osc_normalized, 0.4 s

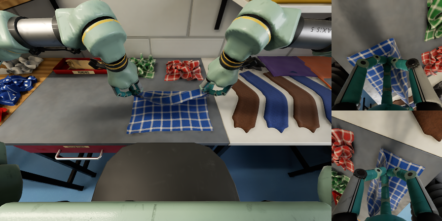R 450 -170 889, 31 1 -95, -93 21 -30, 2, tips 0 -9 143, 4 6 142, -10 0 143. L 442 127 888, 30 0 -95, 93 19 30, 0, tips 0 8 143, 8 -4 143, -6 -2 142. Base. Head 0 52. Camera 101 0 1208, 62 0 -79, 0 -100 0

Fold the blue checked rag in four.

[-0.168, -0.002, -0.119, 0.001, 0.125, 0.000, 0.75, 0.000, 0.000, 0.000, 0.000, 0.000, 0.000, 0.000, 0.000, 0.000, -0.180, 0.001, -0.116, 0.001, 0.115, 0.025, 0.72, 0.000, 0.000, 0.000, 0.000, 0.000, 0.000, 0.000, 0.000, 0.000, 0.000, 0.000, 0.000, 0.000, 0.000]
